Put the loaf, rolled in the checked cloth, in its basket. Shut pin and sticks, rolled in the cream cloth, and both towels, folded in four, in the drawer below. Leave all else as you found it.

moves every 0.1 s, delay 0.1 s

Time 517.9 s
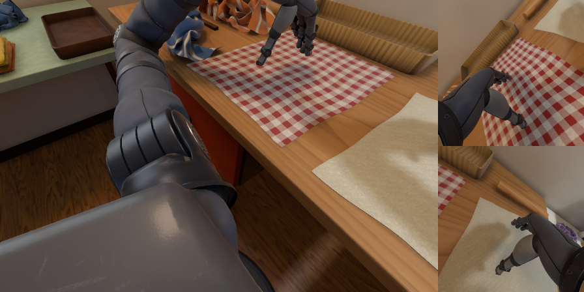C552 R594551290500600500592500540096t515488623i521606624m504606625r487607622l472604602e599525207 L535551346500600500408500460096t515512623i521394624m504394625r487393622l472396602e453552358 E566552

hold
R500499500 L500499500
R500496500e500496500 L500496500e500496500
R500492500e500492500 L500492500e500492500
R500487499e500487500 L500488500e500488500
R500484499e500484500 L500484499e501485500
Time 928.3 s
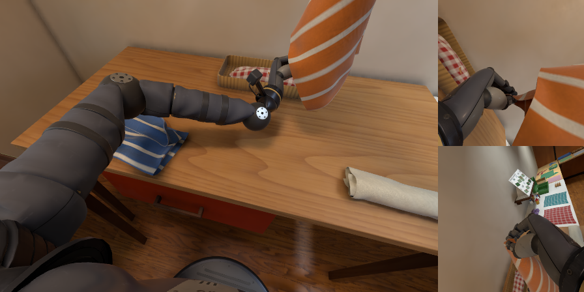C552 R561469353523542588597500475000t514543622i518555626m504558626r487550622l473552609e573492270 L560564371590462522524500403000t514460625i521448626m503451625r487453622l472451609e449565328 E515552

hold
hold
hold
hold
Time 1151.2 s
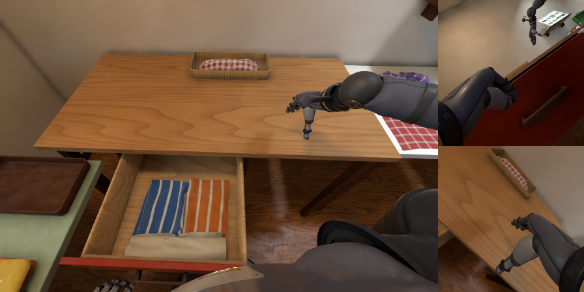C555 R564612349500600499480501598096t515489623i521606624m504606626r487607622l472604602e631552274 L440658242535561571472579445000t515457624i521447625m504449625r488449621l473447609e370584200 E482554

R510500502e502500493
Re501499498
hold
hold
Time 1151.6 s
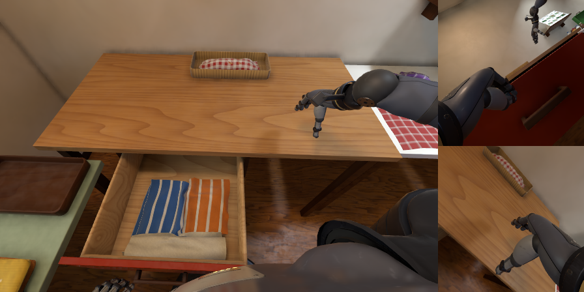C555 R570611350500600500481500598096t515488623i521606624m504606626r487607622l472604602e632551270 L440657242535561571472579445000t515457624i521447625m504449625r488449621l473447609e370583200 E482554

hold
hold
L501504501
L501508502501498499500
L500511504502497498500
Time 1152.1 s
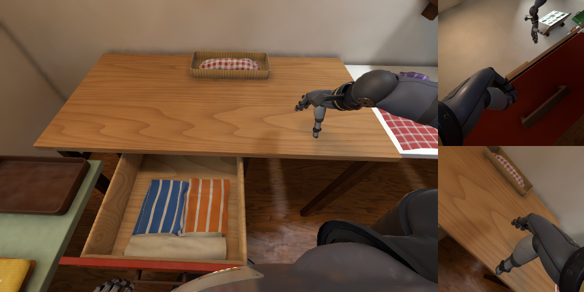C555 R570611350500600500481500598096t515488623i521606624m504606626r487607622l472604602e632551270 L440659243535561571472579445000t515457624i521447625m504449625r488449621l473447609e370584200 E482554

L500513505504496498500
L500513506504495498500
L501512507504495498500
L501509508504496499500
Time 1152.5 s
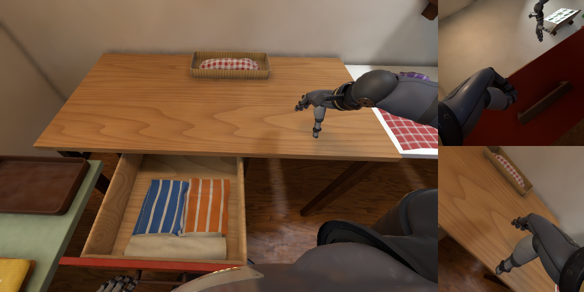C555 R570611350500600500481500598096t515488623i521606624m504606626r487607622l472604602e632551270 L440664245532556576478583448000t515457624i521447625m504449625r488449621l473447609e373592202 E482554

L501507508503497499500
L500504507
L500502506
L500500506
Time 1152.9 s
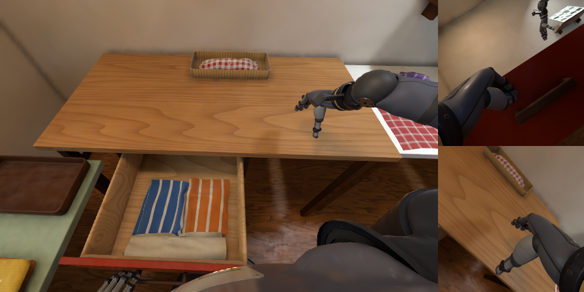C555 R570611350500600500481500598096t515488623i521606624m504606626r487607622l472604602e632551270 L440666248531553579481585450000t515457624i521447625m504449625r488449621l473447609e376597204 E482554

L500500506
L500500507
L500500508
R500500500 L500500511
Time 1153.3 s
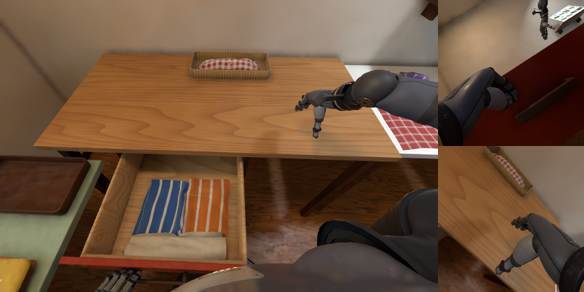C554 R570611350500600500481500598096t515488623i521606624m504606626r487607622l472604602e632551270 L440666250530553579481585450000t515457624i521447625m504450624r488452620l473447609e376597205 E482554

L500501515500499500500t501496499
L500501518
L500501519
L500501520
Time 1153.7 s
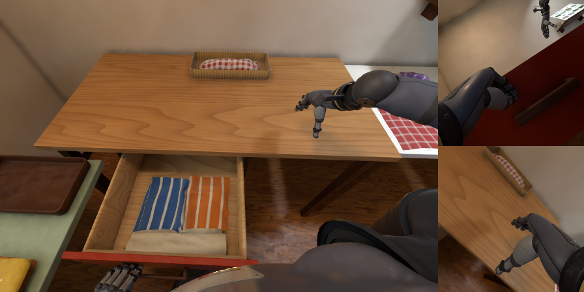C554 R570611350500600500481500598096t515488623i521606624m504606626r487607622l472604602e632551270 L441666254530553580482585450000t515458624i521447625m504451624r488453619l473447609e376597206 E482554

L500501522
L500501524e500501512
L500501526500499500500
R500501502 L500501527
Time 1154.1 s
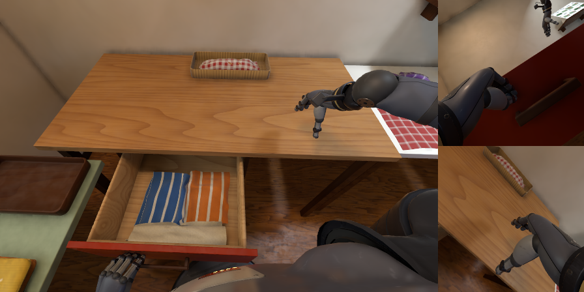C554 R570611350500600500481500598096t515488623i521606624m504606626r487607622l472604602e632551270 L441666261530553580482585451000t515458624i521447625m504451624r488453619l473447609e376598209 E482554

L500501528
L500501529r499497502
L500501529500499500500
L500501528
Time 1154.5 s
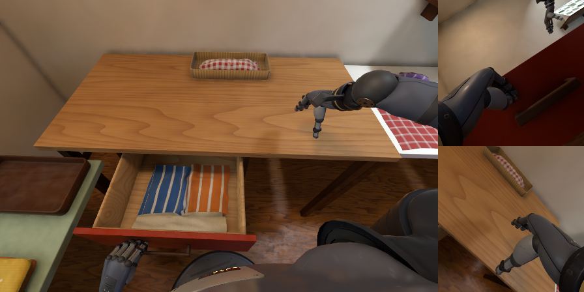C554 R570611350500600500481500598096t515488623i521606624m504606626r487607622l472604602e632551270 L441666270529552580482585451000t515458624i521447625m504451624r488452620l473447609e376599212 E482554

L500501528
L500501529500499500500
L500501529
L500501529
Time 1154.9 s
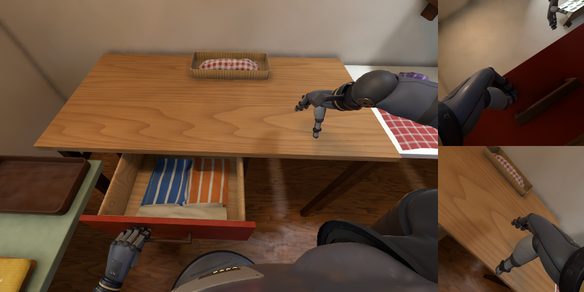C554 R570611350500600500481500598096t515488623i521606624m504606626r487607622l472604602e632551270 L442666280528552581483585451000t515458624i521447625m504451624r488453620l473447609e377600216 E482554

L499501528
L499501528500499500500
L499501529
L499501529
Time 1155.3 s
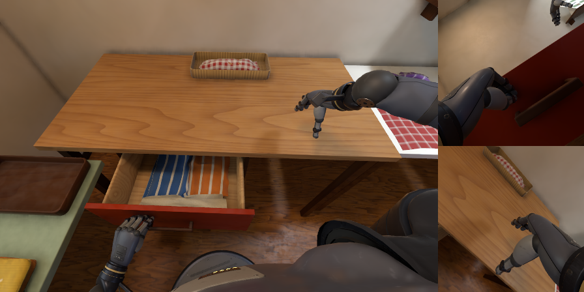C554 R570611350500600500481500598096t515488623i521606624m504606626r487607622l472604602e632551270 L442666289527552581484586451000t515458624i521447625m504451624r488453620l473447609e378601220 E482554

L499501528e503502516
L499501528500499500500
L499501529
L499501529
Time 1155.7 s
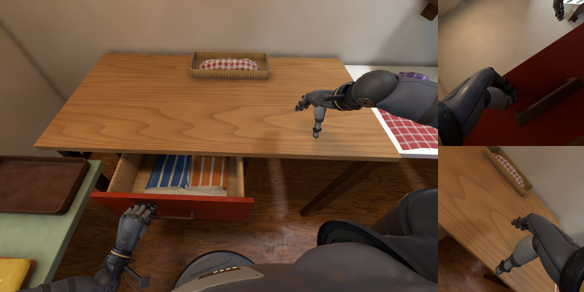C554 R570611350500600500481500598096t515488623i521606624m504606626r487607622l472604602e632551270 L442666299526551582484586451000t515458624i521447625m504451624r488452620l473447609e380602225 E482554

L499500529499499500500
L499501528
L499501528500499500500
L499501528
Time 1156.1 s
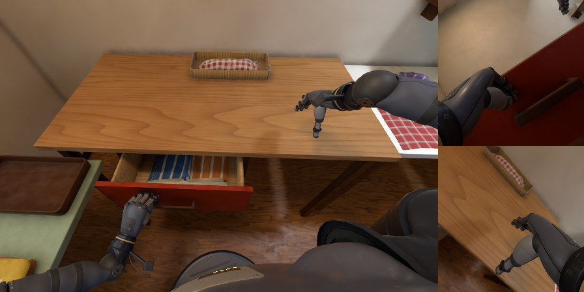C554 R570611350500600500481500598096t515488623i521606624m504606626r487607622l472604602e632551270 L443666308526551582485586451000t515458624i521447625m504451624r488452620l473447609e381604229 E482554

L499501529500499500500
L499501529
L499500528
L498500527500499500500
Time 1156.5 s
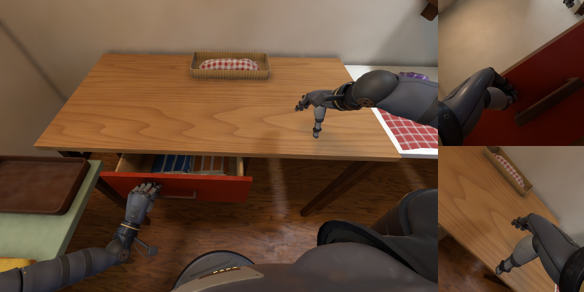C554 R570611350500600500481500598096t515488623i521606624m504606626r487607622l472604602e632551270 L443666318525551582485586451000t515458624i521447625m504451624r488452620l473447609e384605234 E482554

L498501526
L498501525
L498500523
L498500521499499500500e506499514
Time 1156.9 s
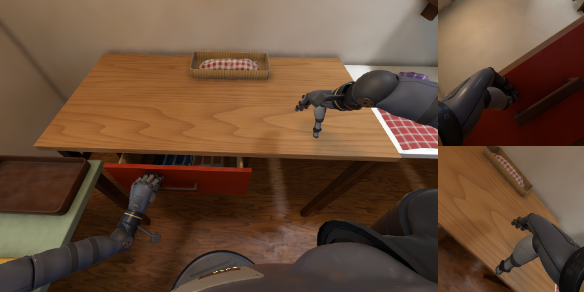C554 R570611350500600500481500598096t515488623i521606624m504606626r487607622l472604602e632551270 L443666326524550583486586452000t515458624i521447625m504452624r488452620l473447609e387606238 E482554

L498500520
L498500518500499500500
L498500516
L498500515
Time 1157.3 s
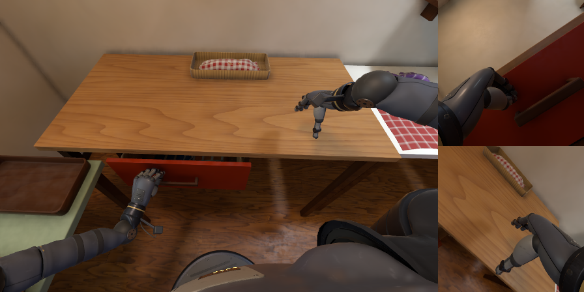C554 R570612350500600500481500598096t515488623i521606624m504606626r487607622l472604602e632551270 L444667332524551583486586451000t515458624i521448625m504452624r488452620l473447609e389607242 E482554

L498500514
L498500511
hold
hold
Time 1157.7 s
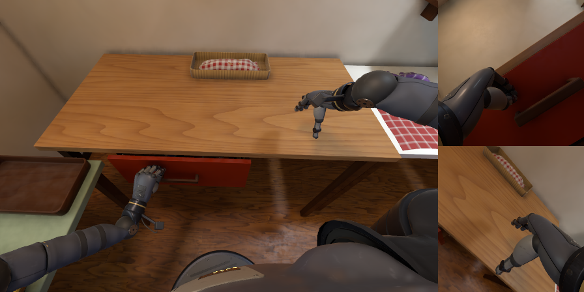C554 R570612350500600500481500598096t515488623i521606624m504606626r487607622l472604602e632551270 L444667335523551583486586451000t515458624i521448625m504452624r488452620l473447609e390607244 E482554

hold
hold
hold
Lt500496499
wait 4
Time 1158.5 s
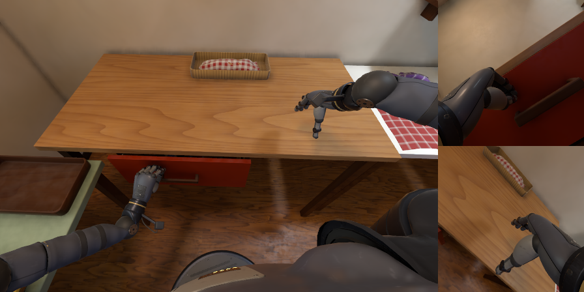C554 R570612350500600500481500598096t515488623i521606624m504606626r487607622l472604602e632551270 L444667335523551583486586451000t515458624i521448625m504452624r488452620l473447609e390607244 E482554

hold
hold
hold
hold
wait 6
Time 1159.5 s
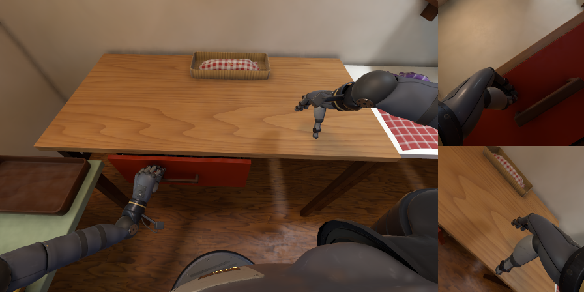C554 R570612350500600500481500598096t515488623i521606624m504606626r487607622l472604602e632551270 L444667335523551583486586451000t515458624i521448625m504452624r488452620l473447609e390607244 E482554

hold
hold
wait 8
L498500507
L498500509
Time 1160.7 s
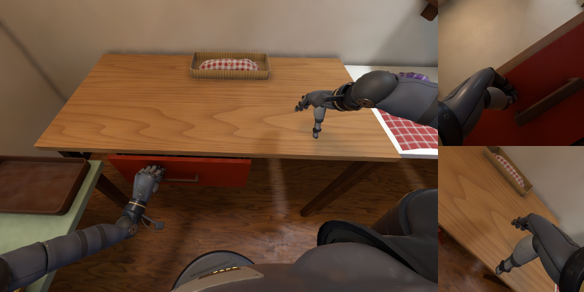C554 R570612350500600500481500598096t515488623i521606624m504606626r487607622l472604602e632551270 L444667335523551583486586451000t515458624i521448625m504452624r488452620l473447609e390607244 E482554

L498500511
L497500511
L497500511
L497500510
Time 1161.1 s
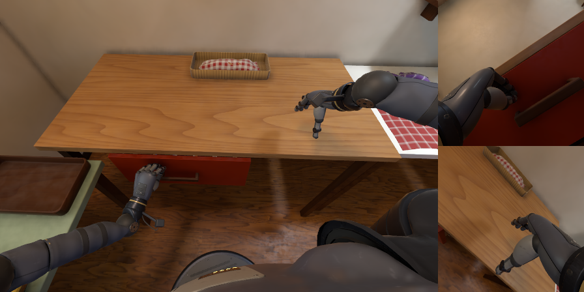C554 R570612350500600500481500598096t515488623i521606624m504606626r487607622l472604602e632551270 L444667337524551583486586451000t515458624i521448625m504452624r488452620l473447609e391607245 E482554

L498500510
L497500510
L497500511
L497500511
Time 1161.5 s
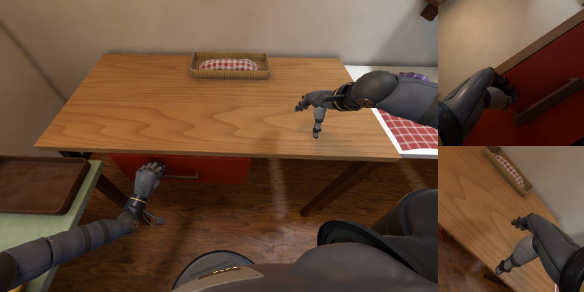C554 R570612350500600500481500598096t515488623i521606624m504606626r487607622l472604602e632551270 L444667339524550583486586451000t515458624i521448625m504452624r488452620l473447609e392607246 E482554

L497500511
L497500510
L497500510
L497500510
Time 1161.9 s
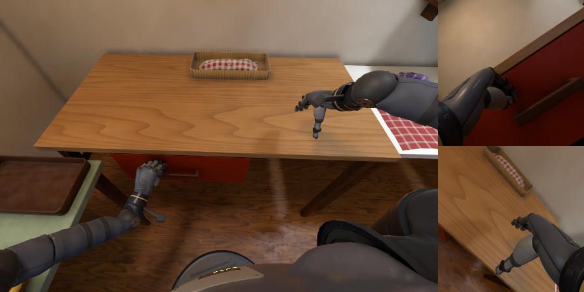C554 R570612350500600500481500598096t515488623i521606624m504606626r487607622l472604602e632551270 L444667341524550583486586451000t515458624i521448625m504452624r488452620l473447609e392608248 E482554

L497500511
L497500511
L497500510
L497501511
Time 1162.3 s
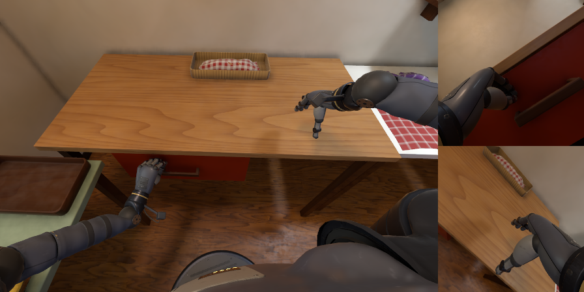C554 R570612350500600500481500598096t515488623i521606624m504606626r487607622l472604602e632551270 L444667342523550583486586451000t515458624i521448625m504452623r488453620l473447609e393608249 E482554

L497501512i500501500
L497501514t500496498
L498501502
hold
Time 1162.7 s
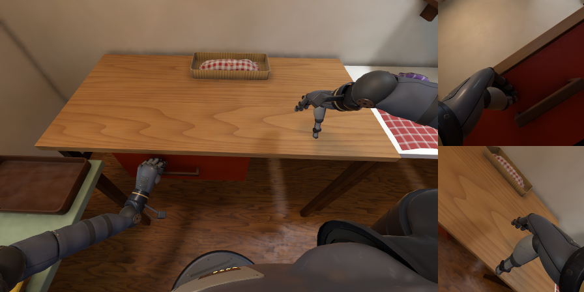C554 R570611350500600500481500598096t515488623i521606624m504606626r487607622l472604602e632551271 L444666343523550583486586452000t515459624i521450625m505453623r488453619l473447609e394608250 E482554

hold
hold
hold
hold
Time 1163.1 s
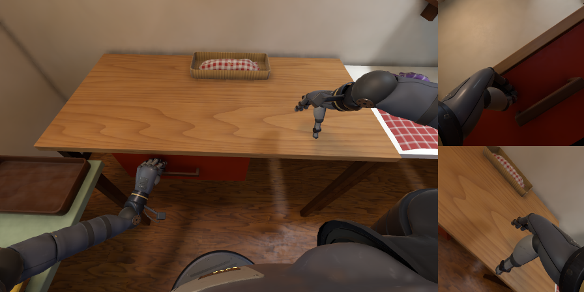C554 R570612350500600500481500598096t515488623i521606624m504606626r487607622l472604602e632551270 L444667342523550583487586451000t515458624i521448625m504452624r488452620l473447609e393608248 E482554

hold
hold
hold
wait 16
L498501499
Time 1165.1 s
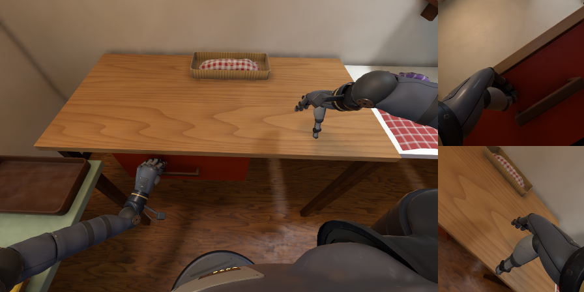C554 R570612350500600500481500598096t515488623i521606624m504606626r487607622l472604602e632551270 L444667342523550583487586451000t515458624i521448625m504452624r488452620l473447609e393608248 E482554

L498500494
L499500487500500500500i500502499
L499499480
L499498478t500498499i500501499m500498500r500498500l500499500
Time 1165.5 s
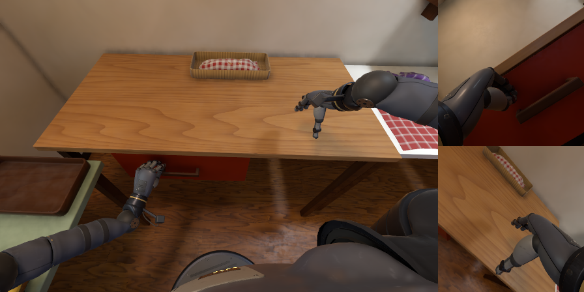C555 R570612350500600500481500598096t515488623i521606624m504606626r487607622l472604602e632551270 L444667338523550583487586451000t515458624i521448625m504450625r487450621l473447609e392607246 E482554

L499498480t500502501i500498500m500495501r500495500l500496500
L499498482t500508501i500493500m500492501r500491500l500495500
L499498484499500500500t500506500i500495500m500495500r500494500l500494500
L498498484t500509500i500492500m500492500r500492500l500494500
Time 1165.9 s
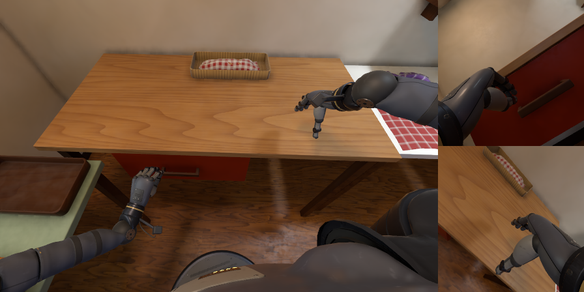C555 R570612350500600500481500598096t515488623i521606624m504606626r487607622l472604602e632551270 L443666330523551583487586451004t515462624i521444625m504443625r487443621l473443609e388607240 E482554

L499497485499501500500t500504500i500497500m500497500r500497500l500495500
L498497486t500508500i500493500m500492500r500492500l500492500
L498496487499501500500t501504500i500496500m500496500r500496500l500495500
L498496487t501508500i500492500m500492500r500492500l500491500
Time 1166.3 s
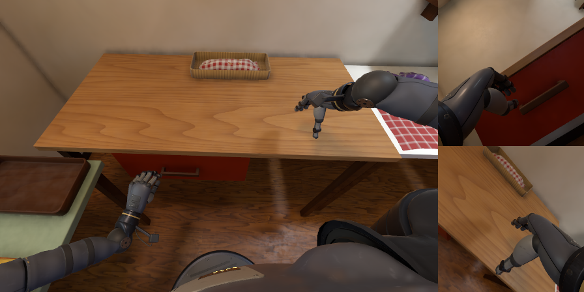C555 R570612350500600500481500598096t515488623i521606624m504606626r487607622l472604602e632551270 L442664324523552582486585450018t514470624i521437625m504436625r487435621l473434609e385605236 E482554

L499496488499501500500t500504500i500496500m500497500r500497500l500496500
L498497488t500508500i500492500m500493500r500493500l500492500
L498496488500501501500t500504500i500497500m500497500r500497500l500497500
L498496488500501501500t500508500i500493500m500492500r500492500l500492500
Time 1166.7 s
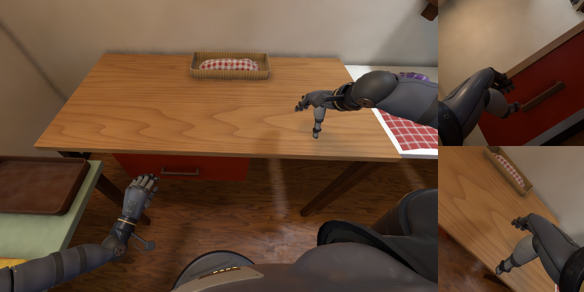C555 R570612350500600500481500598096t515488623i521606624m504606626r487607622l472604602e632551270 L442663318524553581485585449033t515477624i521429625m504429625r487429621l473426610e382603233 E482554

L498496488499501500500t500504500i500497500m500496500r500497500l500497500
L498496487t500508500i500492500m500492500r500492500l500492500
L498496487499501500500t500503500i499497500m500497500r500497500l500497500
L498496487t500508500i499492500m500492500r500492500l500494500e494492495
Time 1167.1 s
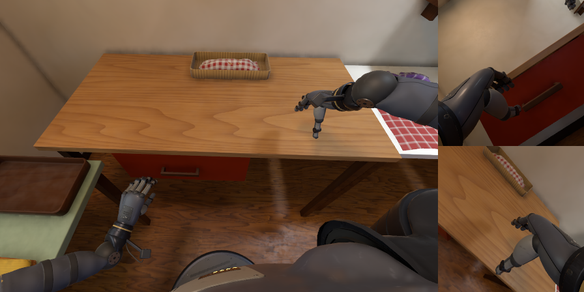C555 R570612350500600500481500598096t515488623i521606624m504606626r487607622l472604602e632551270 L441661313525554581484584448047t515484624i521422625m504422625r487422621l473419610e379601229 E482554

L499496488499501500500t500503500i500497500m500497500r500497500l500498499
L499496488t500508500i500492500m500492500r500492500l500495500
L498496488499501501500t500503500i500497500m500498500r500497500
L498495488t500508500i500492500m500492500r500492500l500492498
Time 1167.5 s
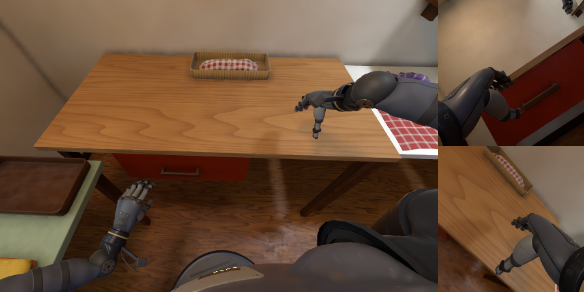C555 R570612350500600500481500598096t515488623i521606624m504606626r487607622l472604602e632551270 L440660307525555579483583447061t515491624i521415625m504415625r487414622l473413610e377598227 E482554

L498495488499500500500t500503500i500497500m500497500r500498500l500497499
L499495488499500500500t500509500i500492500m500492500r500492500l499493497
L499495488499501500500t500504500i500497500m500497500r500497500l500498499
L499495489499501500500t500508500i500492500m500492500r500492500l500494498
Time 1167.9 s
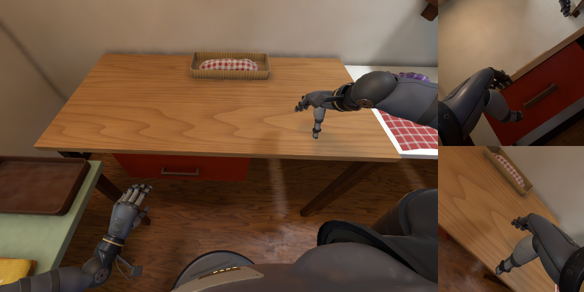C555 R570612350500600500481500598096t515488623i521606624m504606626r487607622l472604602e632551270 L439658302525556579482583446075t515498624i521408625m504408625r487408622l472407607e375595223 E482554

L498495489t500504500i500497500m500496500r500496500l500499500
L498495489499501500500t500508500i500493500m500492500r500492500l500494498
L498495489498501501500t500504500i500496500m500496500r500496500
L499495490t501506499i500494499m500493500r500493500l499493497
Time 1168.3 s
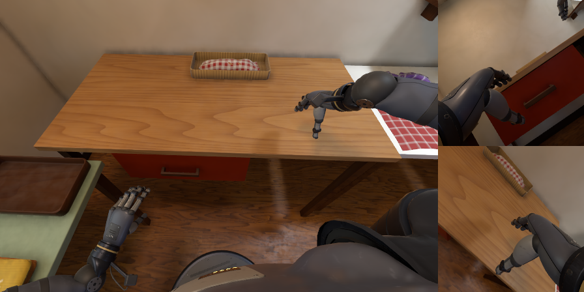C555 R570612350500600500481500598096t515488623i521606624m504606626r487607622l472604602e632551270 L439656298526558577482582445091t515506624i521400626m504401626r487400622l473402606e373592220 E482554

L499495490i500496499l499495497
L499496492t500505499i500496499m500495500r501495500l499495497
L499498495t500503499
Li500499500r500499500
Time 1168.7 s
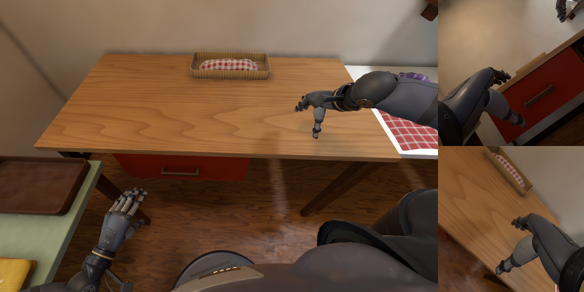C555 R570612350500600500481500598096t515488623i521606624m504606626r487607622l472604602e632551270 L438654294526559577481581444096t515512623i521395624m504395626r487394622l472396602e371590217 E482554

L500499499l500501501
Ll500501501
Ll501500500
hold
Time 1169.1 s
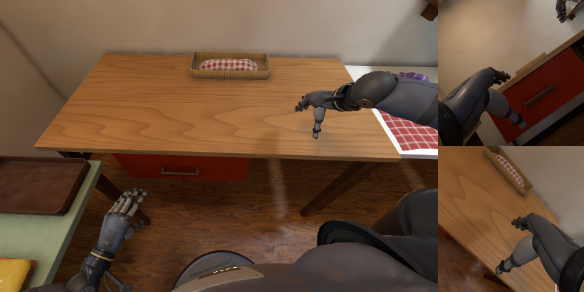C555 R570612350500600500481500598096t515488623i521606624m504606626r487607622l472604602e632551270 L438654293526559577481581444096t515513623i521394624m504394626r487393622l472396602e371589216 E482554

hold
Ll499500500
Ll499500500
hold
L500500500499500500500
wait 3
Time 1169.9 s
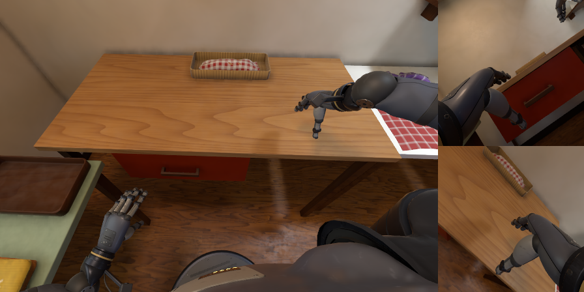C555 R570612350500600500481500598096t515488623i521606624m504606626r487607622l472604602e632551270 L438654293526559576481580444096t515513623i521394624m504394626r487393622l472397603e371589216 E482554

hold
hold
hold
hold
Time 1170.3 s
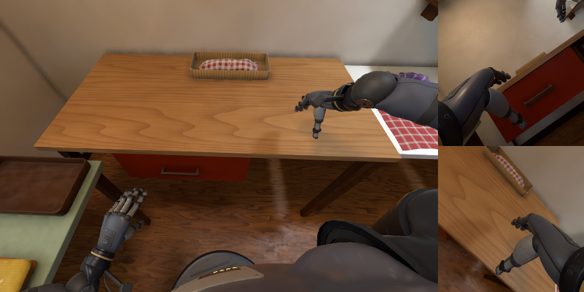C555 R570612350500600500481500598096t515488623i521606624m504606626r487607622l472604602e632551270 L438654293526559576481580444096t515513623i521394624m504394626r487393622l472397603e371589216 E482554

done
